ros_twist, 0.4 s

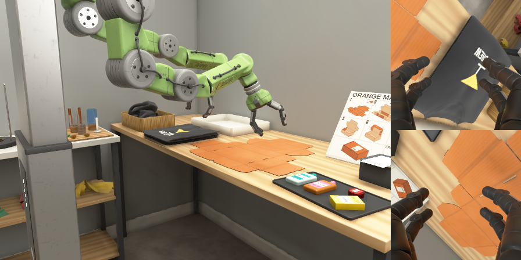R 653 -174 973, 41 -24 -88, -60 66 -46, 77, tips 18 -47 147, 18 46 147, -18 46 147, -18 -46 147. L 620 282 979, -36 21 -91, -55 73 39, 77, tips 18 46 147, 18 -46 147, -18 -46 147, -18 46 147. Base. Camera -245 -1008 1211, 54 82 -21, 83 -55 -1

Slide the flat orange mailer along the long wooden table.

right_twist: {linear: {x: 0.032, y: -0.015, z: -0.011}, angular: {x: -0.05, y: -0.05, z: 0.14}}
right_gripper: {position: 0.077}
right_thumb: {thumb_x: 0.000, thumb_y: 0.000, thumb_z: 0.000}
right_index: {index_x: 0.000, index_y: 0.000, index_z: 0.000}
right_middle: {middle_x: 0.000, middle_y: 0.000, middle_z: 0.000}
right_ring: {ring_x: 0.000, ring_y: 0.000, ring_z: 0.000}
left_twist: {linear: {x: 0.030, y: -0.010, z: -0.010}, angular: {x: -0.09, y: -0.15, z: -0.44}}
left_gripper: {position: 0.077}
left_thumb: {thumb_x: 0.000, thumb_y: 0.000, thumb_z: 0.000}
left_index: {index_x: 0.000, index_y: 0.000, index_z: 0.000}
left_middle: {middle_x: 0.000, middle_y: 0.000, middle_z: 0.000}
left_ring: {ring_x: 0.000, ring_y: 0.000, ring_z: 0.000}
cmd_vel: {linear: {x: 0.000, y: 0.000}, angular: {z: 0.000}}
